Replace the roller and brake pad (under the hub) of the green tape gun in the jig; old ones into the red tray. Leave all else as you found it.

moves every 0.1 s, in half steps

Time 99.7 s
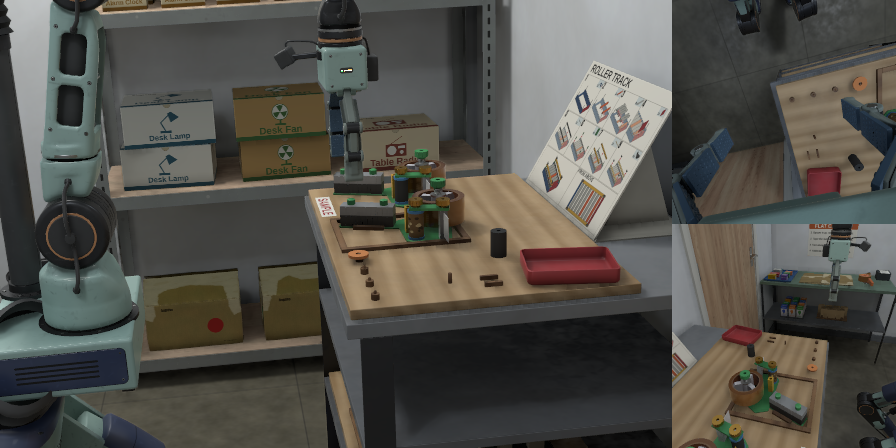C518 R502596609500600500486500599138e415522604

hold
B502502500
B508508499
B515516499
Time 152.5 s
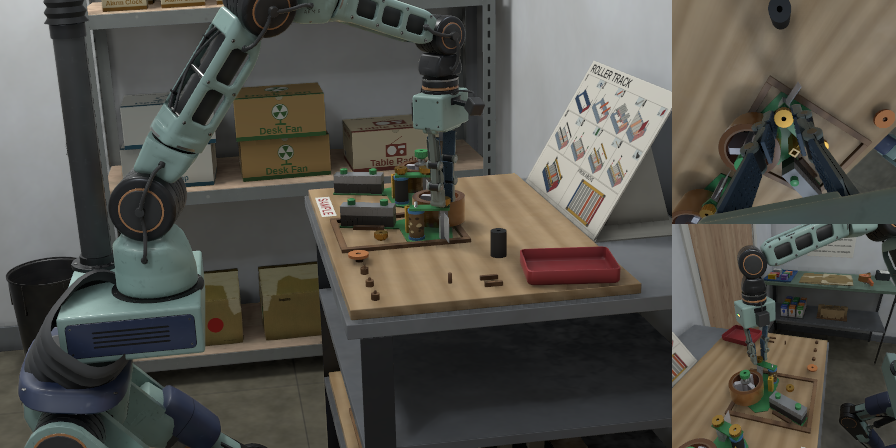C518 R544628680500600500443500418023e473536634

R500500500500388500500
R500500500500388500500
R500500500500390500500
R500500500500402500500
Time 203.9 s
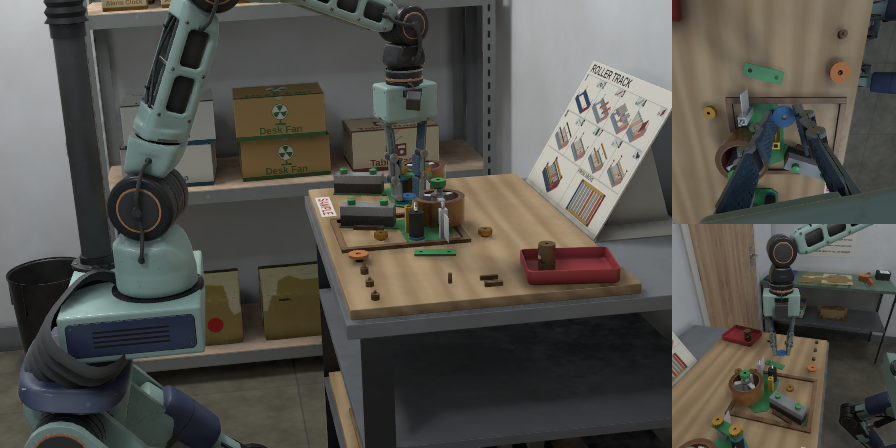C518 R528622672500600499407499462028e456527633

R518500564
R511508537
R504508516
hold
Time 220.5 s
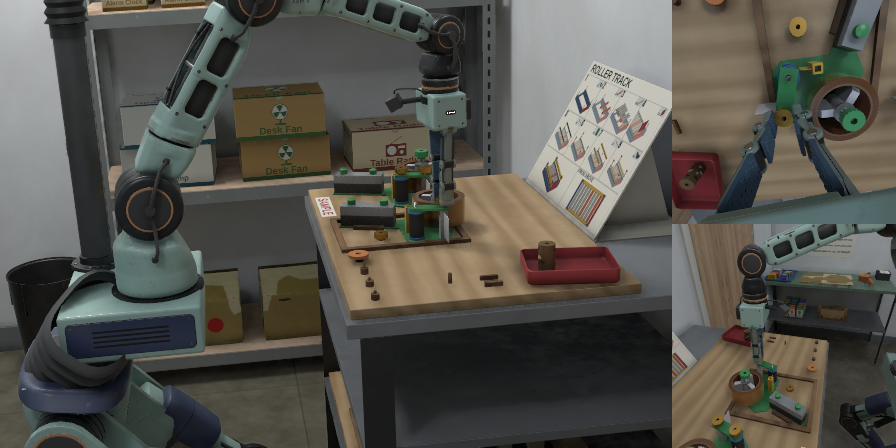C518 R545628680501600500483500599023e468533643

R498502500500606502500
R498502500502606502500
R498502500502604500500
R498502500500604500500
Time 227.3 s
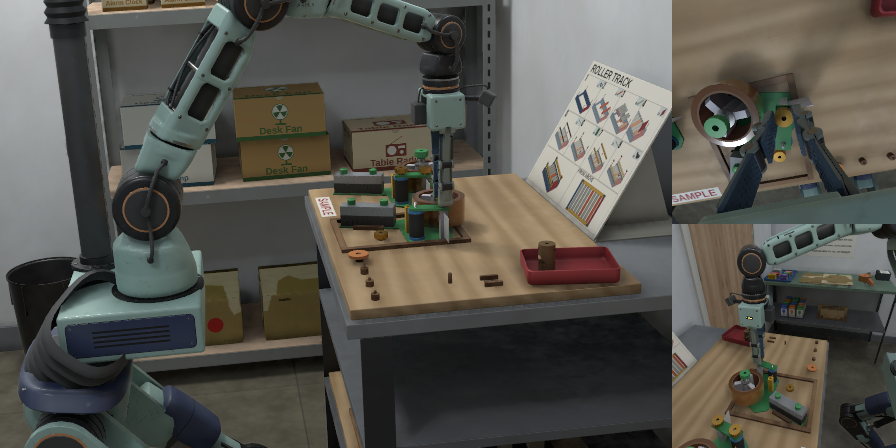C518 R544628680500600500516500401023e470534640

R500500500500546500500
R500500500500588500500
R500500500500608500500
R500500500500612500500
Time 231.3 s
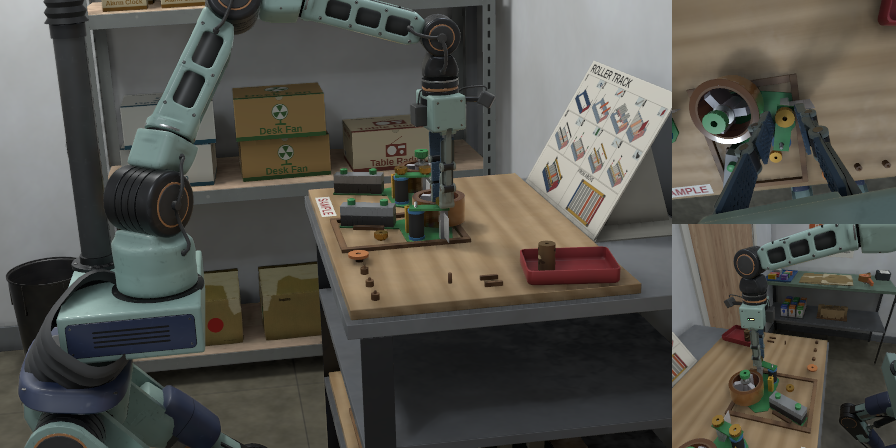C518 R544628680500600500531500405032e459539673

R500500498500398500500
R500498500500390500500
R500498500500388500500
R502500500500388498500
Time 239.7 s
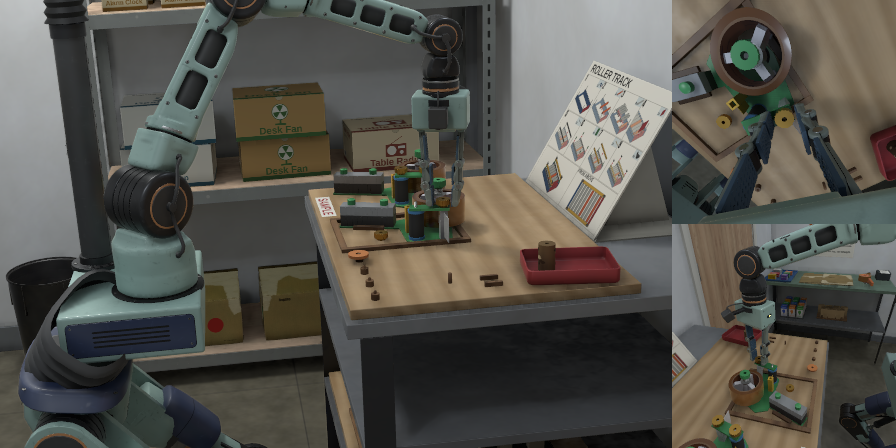C518 R544628680500600500599500489032e461536665

R500500500500388500500
R500500500500390500500e504496483
R500500500500388500500
R500500500500390500500
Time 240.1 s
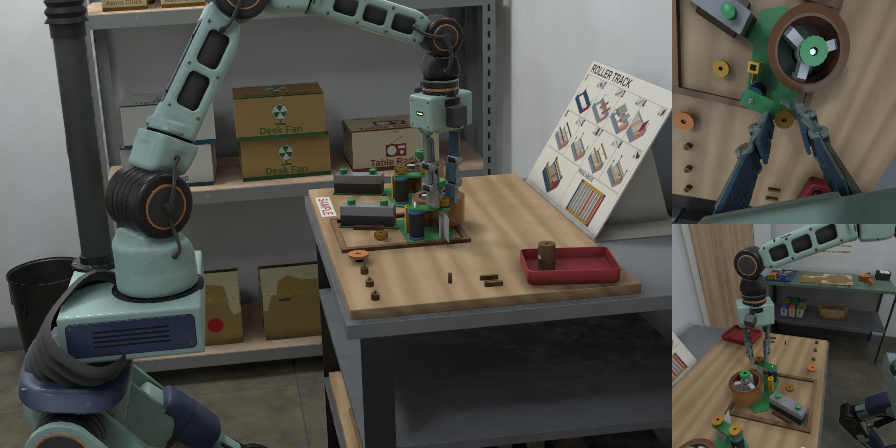C518 R544628680500600500575500566032e462535660

R500498498500390500500
R500500500500388500500
R500500500500388500500
R500500500500390500500
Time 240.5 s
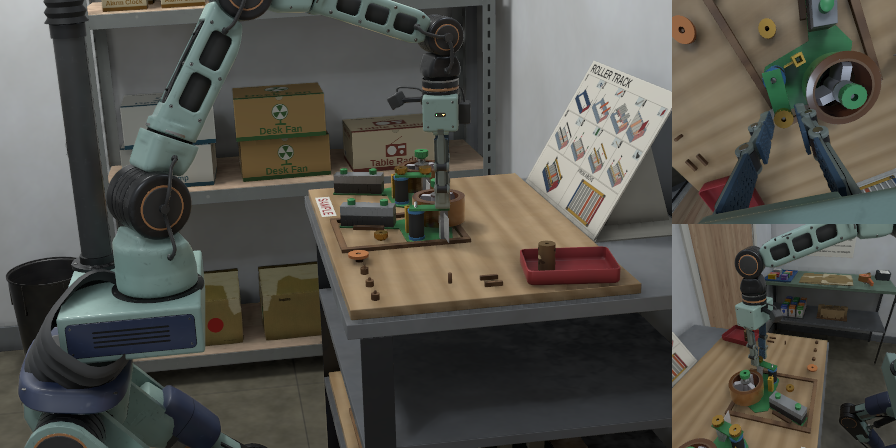C518 R544628680500600500512500599032e463534656

R500500500500388500500
R500500500500390500500
R502500500500390500500
R500500498500388500500
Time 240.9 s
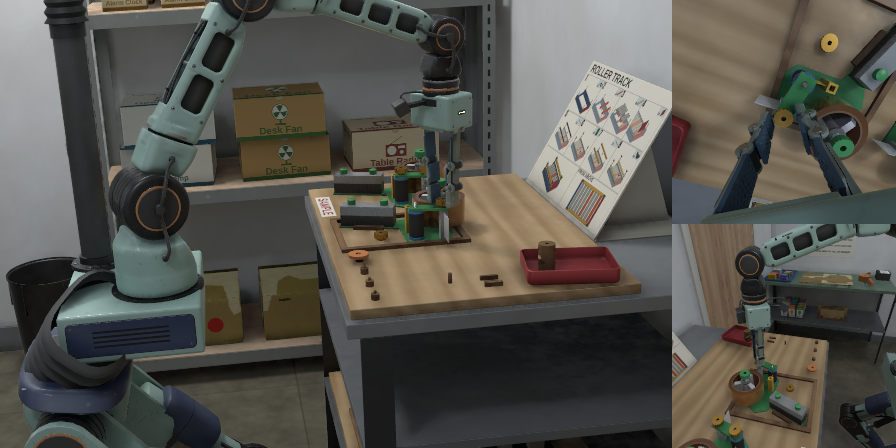C518 R545628680500600500427500568032e465533652

R500500500500388500500
R500498500500390498500
R500500500500392498500e503500490
R500500498500390500500
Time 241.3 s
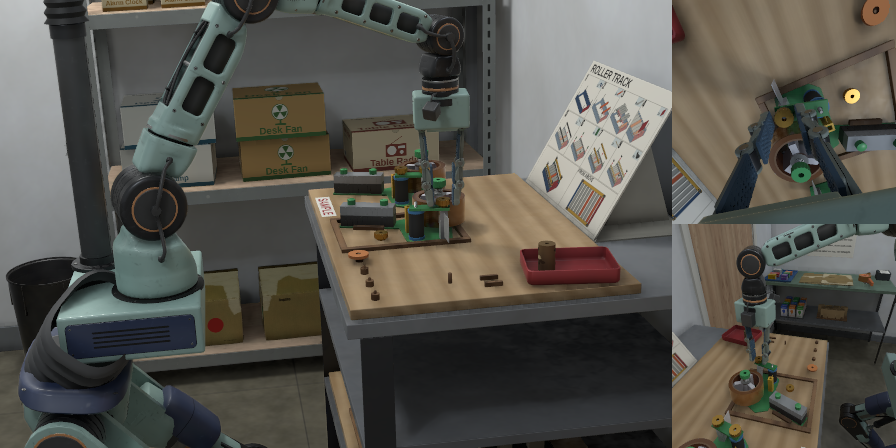C518 R544628680500600500400500492032e466533648

R500500500500388500500
R500500500500388500500
R500500500498388500500
R500500500498390498500
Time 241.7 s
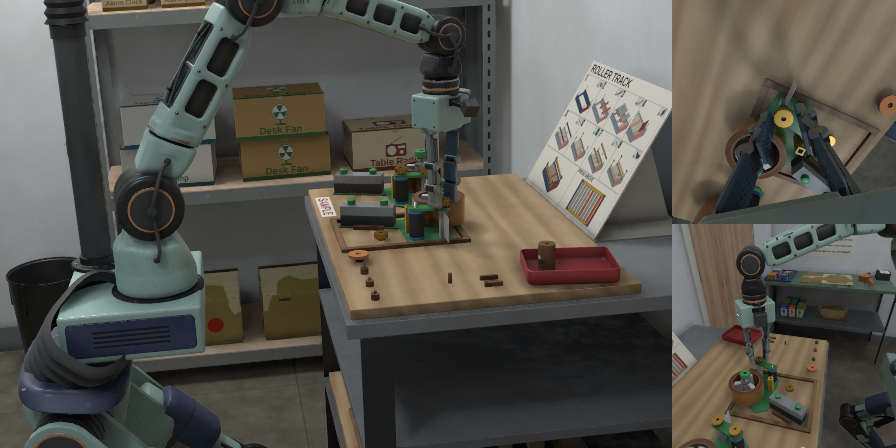C518 R545628680500600500439500421032e468534645

R500500500500388500500
R500500500500388500500
R502500498500396500500
R500500500500436500500
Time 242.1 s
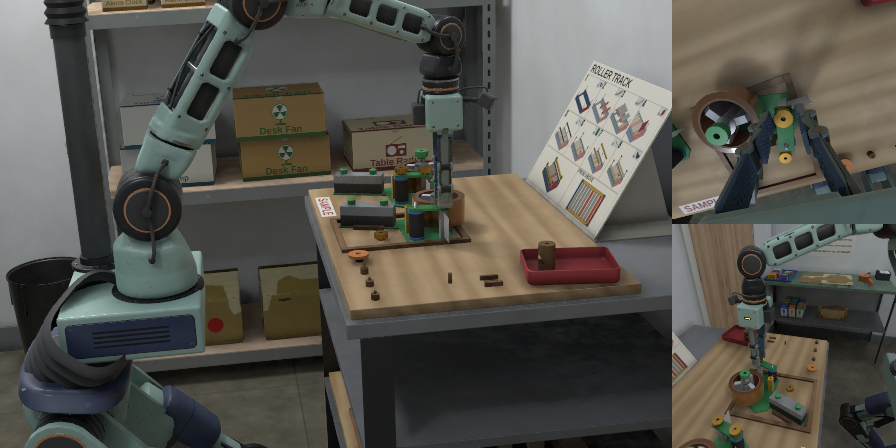C518 R544628680500600500512500401032e469534641

R500500500500476500500
R500500502500496500500
R500500500500500500483
hold
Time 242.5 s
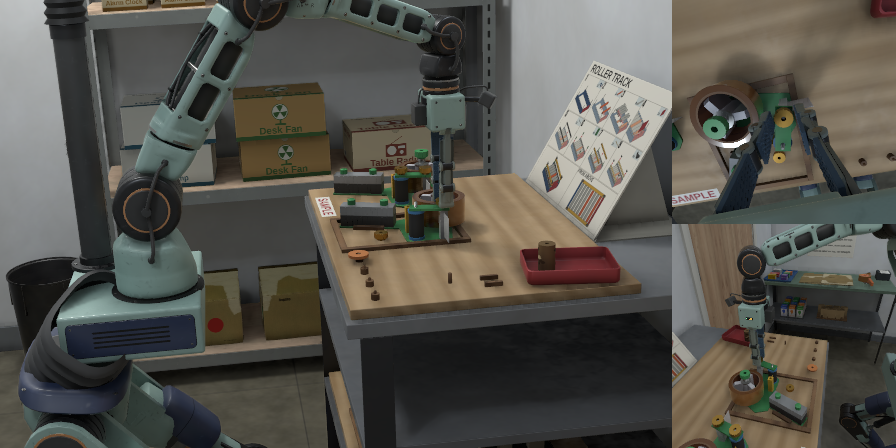C518 R545628680500600500516500401027e470534640

hold
hold
hold
hold
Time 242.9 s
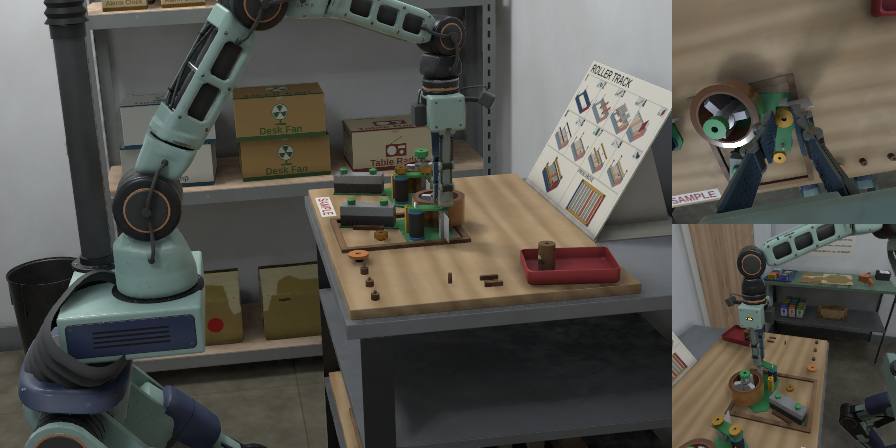C518 R544628680500600500516500401023e470534640

R500500500500508500500
R500500500500546500500
R500500500500588500500
R500500500502608500500
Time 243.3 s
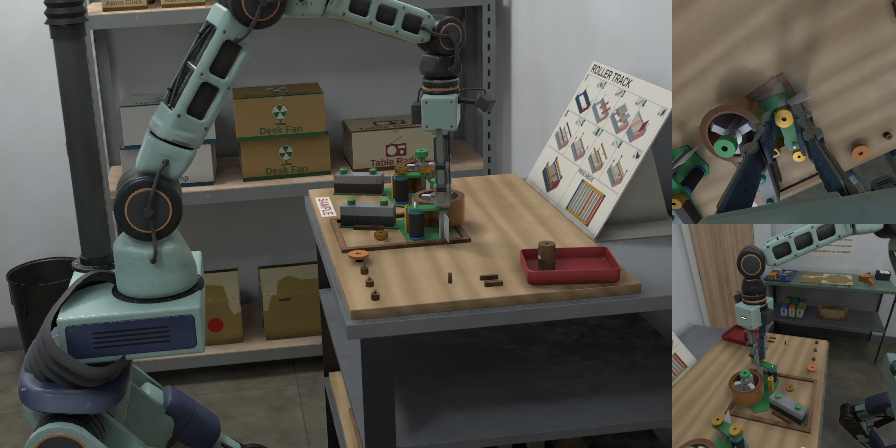C518 R544628680500600500472500404023e469534642

R500500500502610500500
R500500500500612500500
R500500500500612500500e491496523
R500500500500610500500
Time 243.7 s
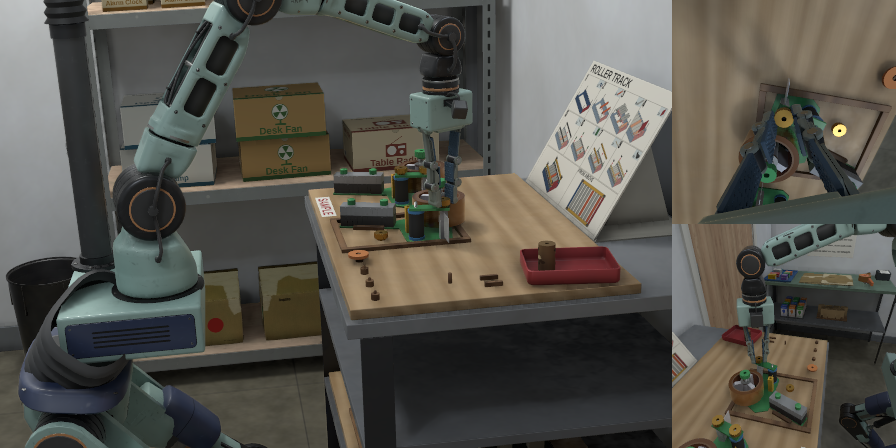C518 R544628680500600500415500447023e467533646

R500500500500610500500
R500502500500610500500
R500502500502612500500
R500502500502612500500
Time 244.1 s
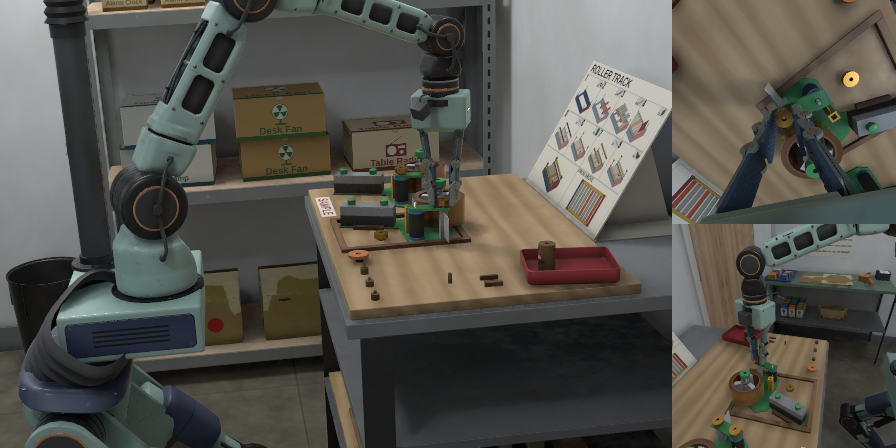C518 R544628680500600500407500538023e466533649

R500502500500612500500
R500502500500610502500
R500502500500612502500
R500502500500612502500
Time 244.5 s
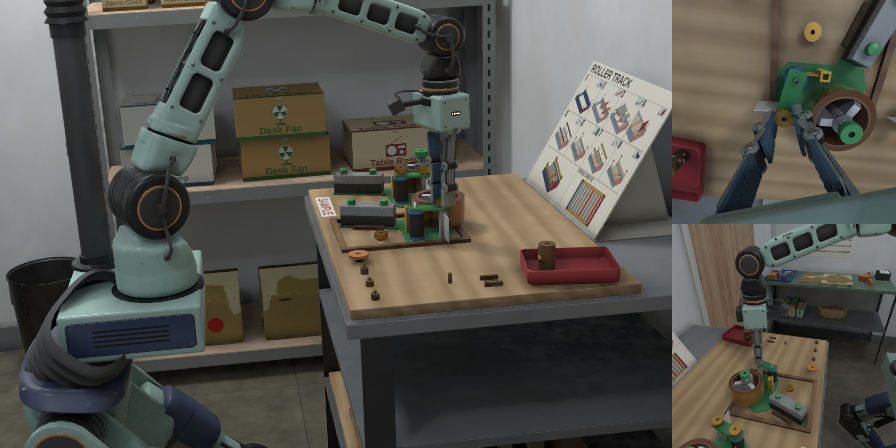C518 R544628680500600500465500594023e464533653

R500502500502610500500
R500502500502612500500e491504523
R500502500500612500500
R500502500500610500500
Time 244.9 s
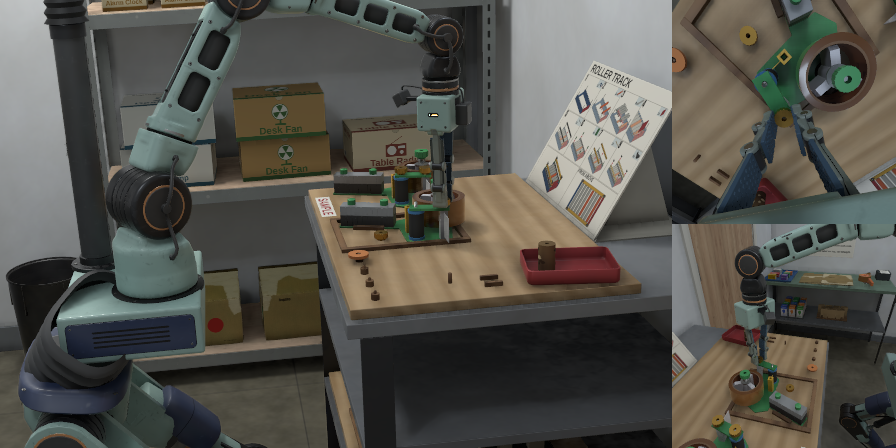C518 R544628680500600500537500593023e463534658

R500502500500610500500
R500502500500610502500
R500504500502612500500
R500504500500612500500
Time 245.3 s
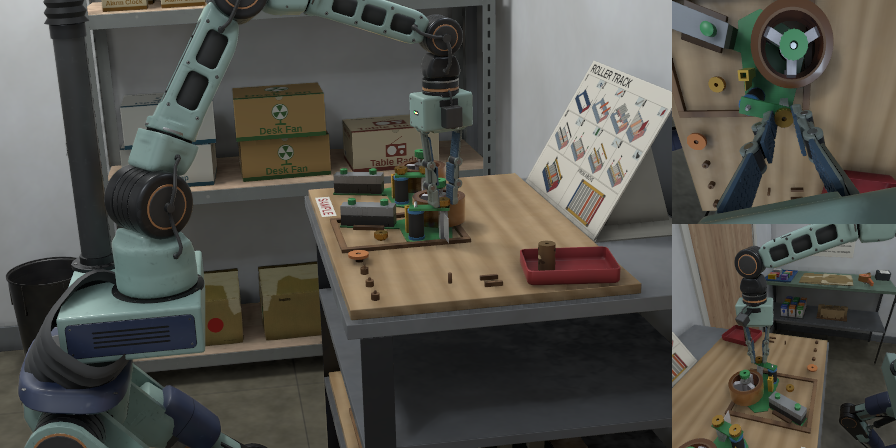C518 R544628680500600500596500527024e461535661

R500504500500614500500
R500504500500616502500
R500502502500614500500
R500502502500616500500
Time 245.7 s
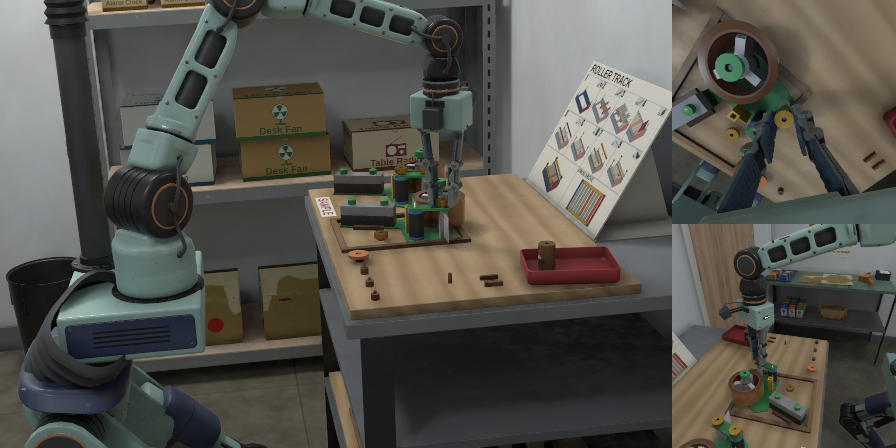C518 R545629680500600500584500446023e460536666

R500502500500614500500e492512533
R498502500500614500500
R500502500500606500500
R500502500500566500500
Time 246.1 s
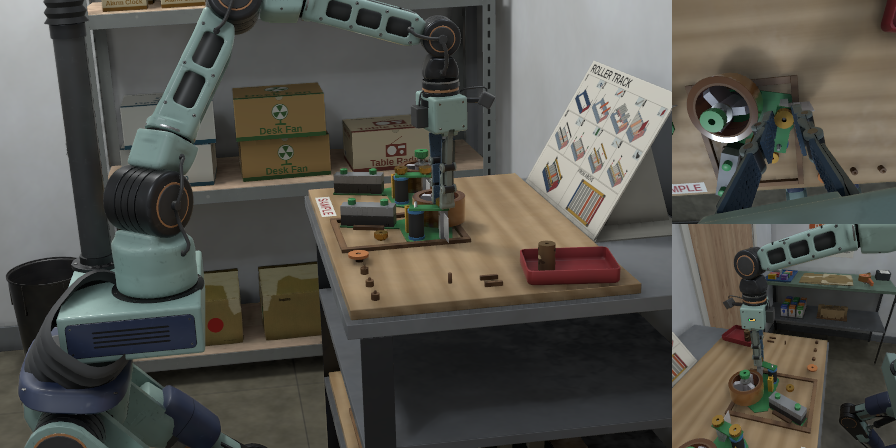C518 R545629680500600500523500403023e459539673

R500502502500526500500
hold
hold
R498500502500500502510
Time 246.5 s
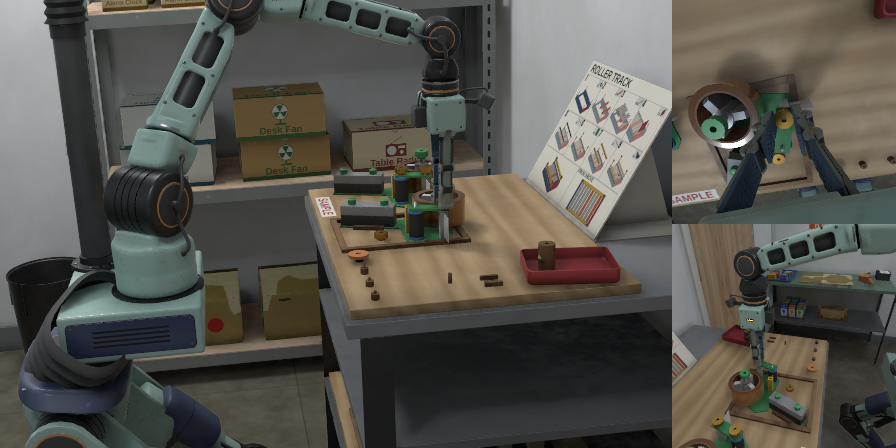C518 R545629680500600500518500402023e459539673

R498500500500500502509
R500500500
hold
R502492500
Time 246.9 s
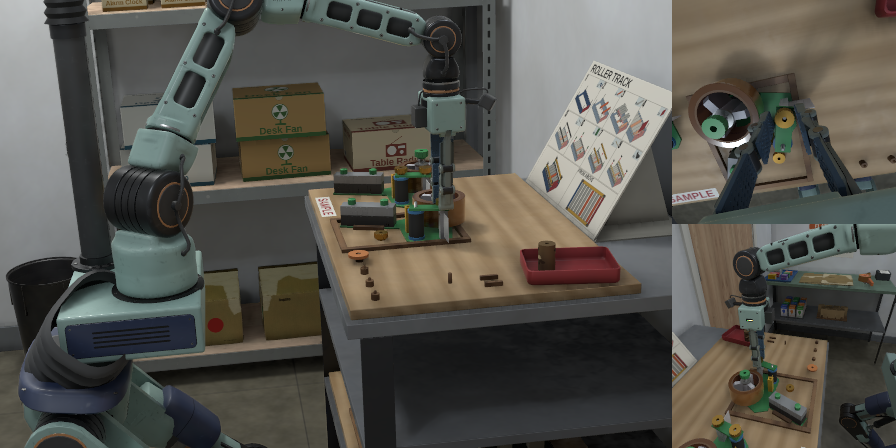C518 R544629680499600500518500402032e459539673

R500476500
R494468501500480498500
R484470502500442498500
R478480503500410500500
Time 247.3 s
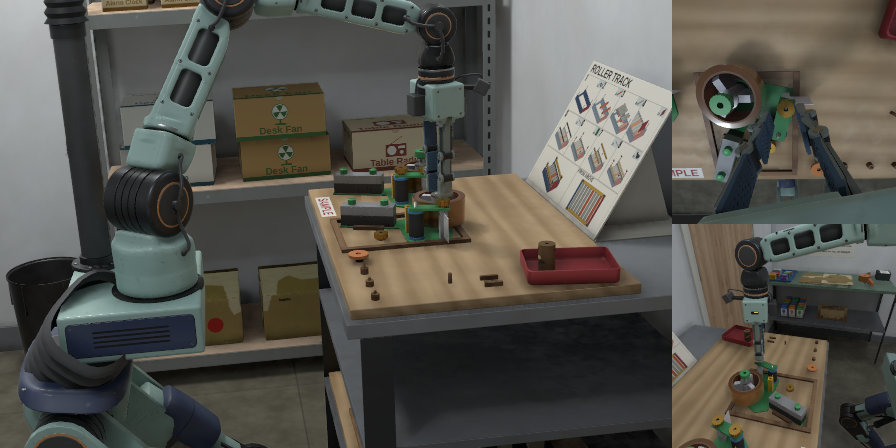C518 R542623680501600500545500411032e457537670

R474486503500394500500
R472492506500390500500
R470492506500388500500
R472496504498390500503
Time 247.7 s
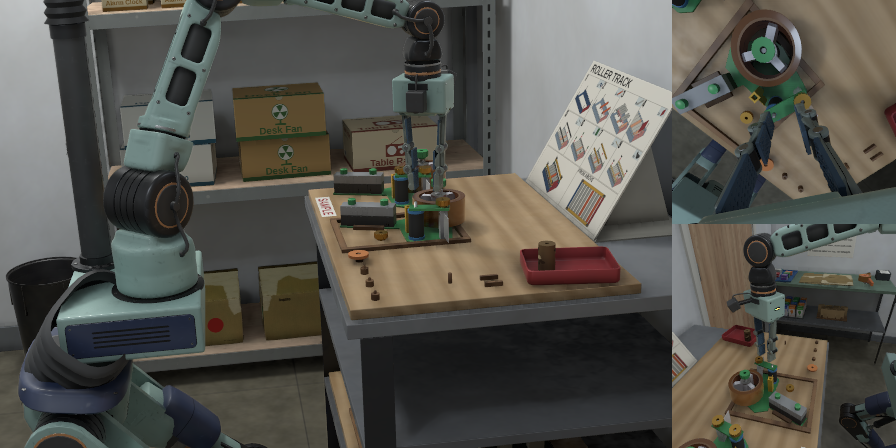C518 R536621681500600500596500472032e453532663

R472496506500390500503
R472496506500388500503
R474496505500388500500
R472498504500390500500
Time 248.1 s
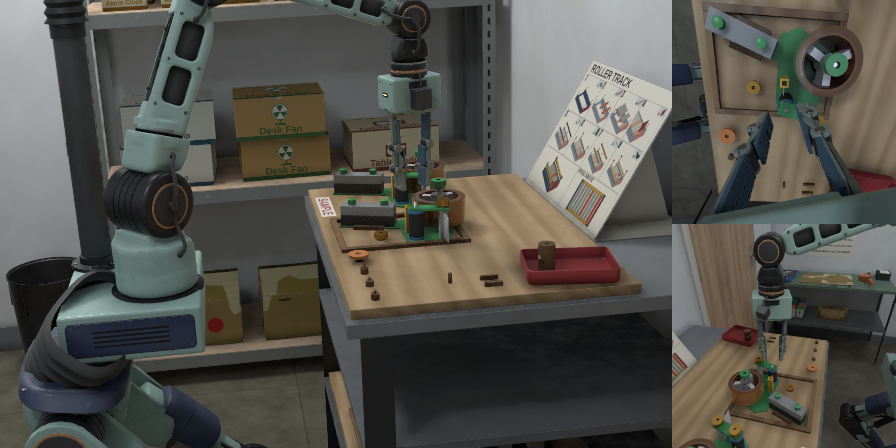C518 R530620683500600500585500553035e450528656

R472500504500390500500
R472502506500390500500
R472506506498388500500
R472508506498390500500
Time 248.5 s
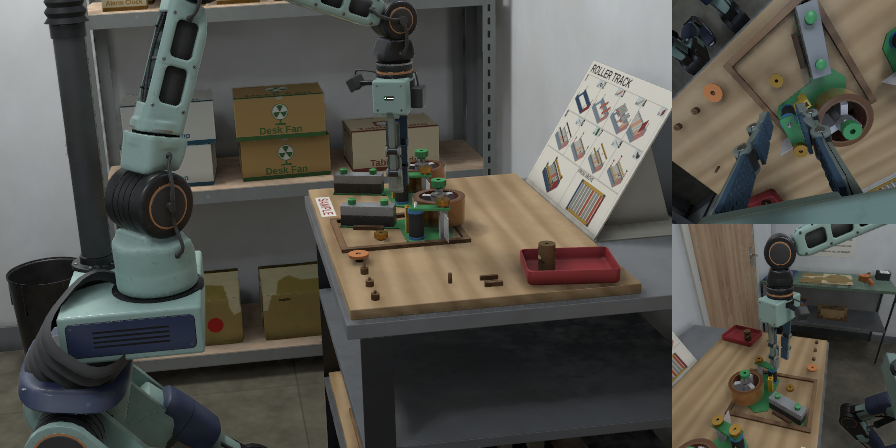C518 R524621683500600500518500598035e447526651

R472512504500390500500
R474520505500390500500
R474530505500388500500
R476546505500402500500
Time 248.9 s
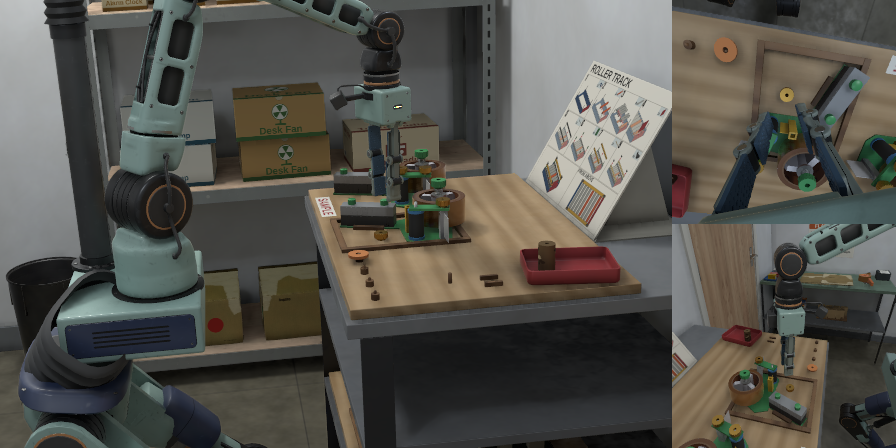C518 R519626685500600500441500581035e445525648

R480564503500420500500e505504511
R486566502500446500500
R492550503500476500500
R498528500
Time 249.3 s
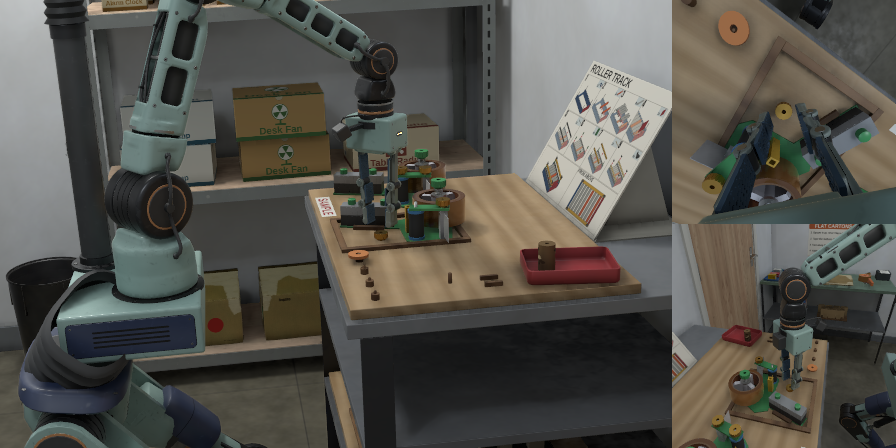C518 R516638685500600500418500557035e447526650

R500512500
hold
hold
hold
R502512500
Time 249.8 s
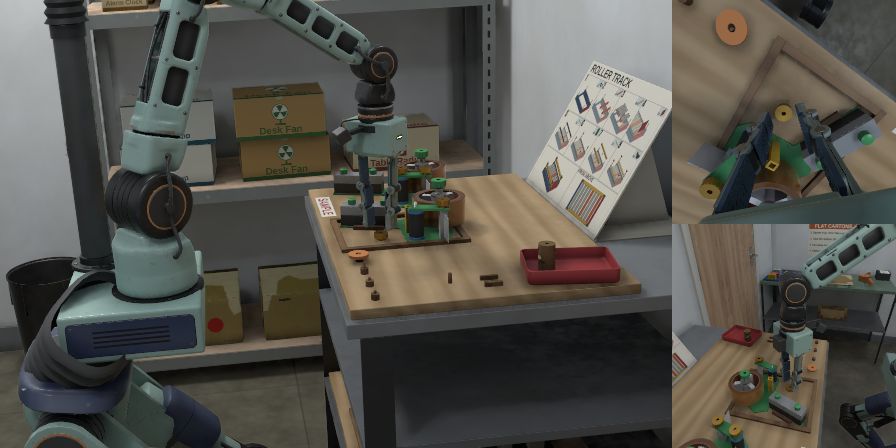C518 R516639685500600500418500558035e447526651

R502522500
R502524500
R500520500
hold
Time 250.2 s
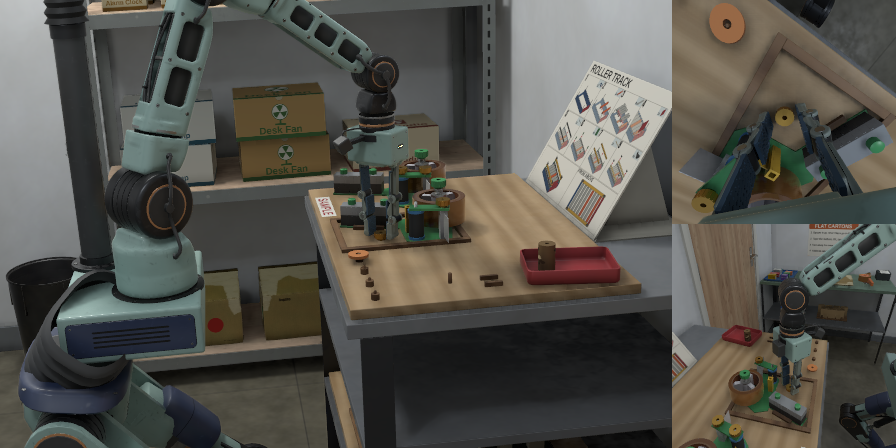C518 R516644685500600500418500558035e449527652

hold
hold
R500500500500500500479
hold
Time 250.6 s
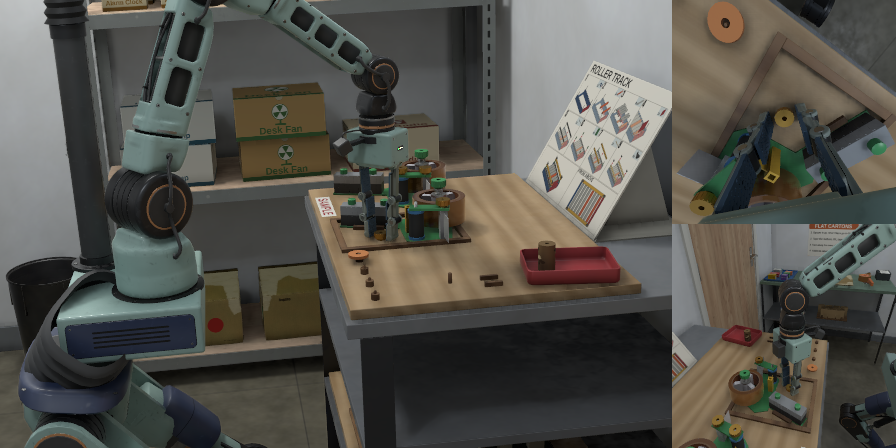C518 R516644685500600500418500558030e449527652

hold
hold
hold
hold
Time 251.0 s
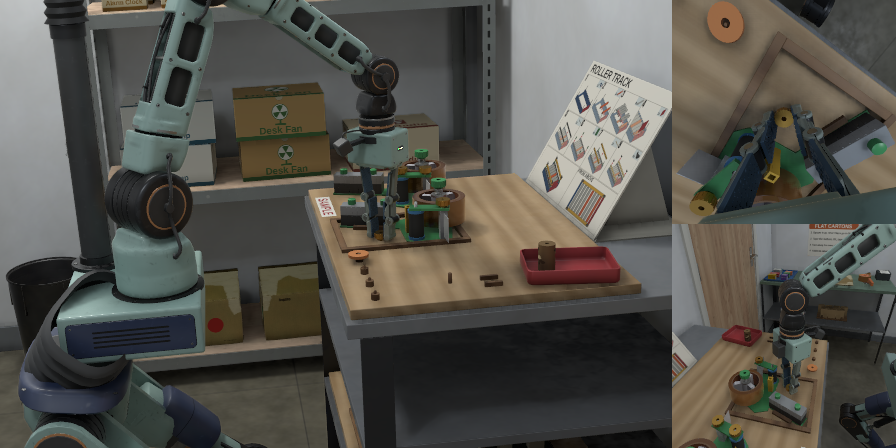C518 R516644685500600500418500558023e449527652

hold
hold
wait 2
R500490500
R500474500500498500500
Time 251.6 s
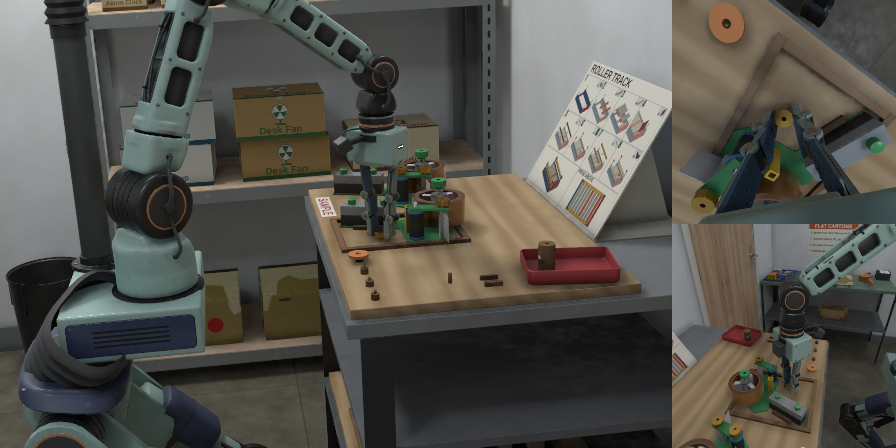C518 R516643685500600500418500558023e449527652

R500446500500490500500
R504422499500476500500
R510418497500444500500
R515428494498410500500
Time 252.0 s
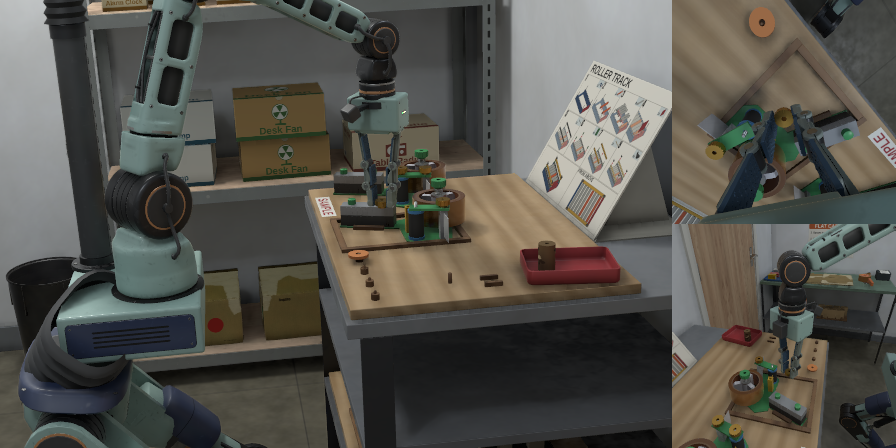C518 R518627684500600501405500530023e445525648

R517450494498392500500
R520466495500386500500
R520480495500384500500
R520488495500382498500
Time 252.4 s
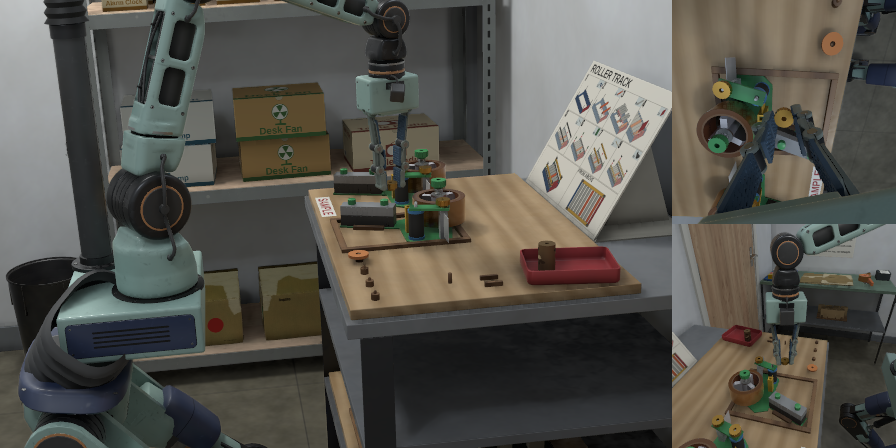C518 R522620683500600500415500447023e446525646

R518494496500382498500
R517494494500384498500
R519496493498384500500
R519498493498390500500
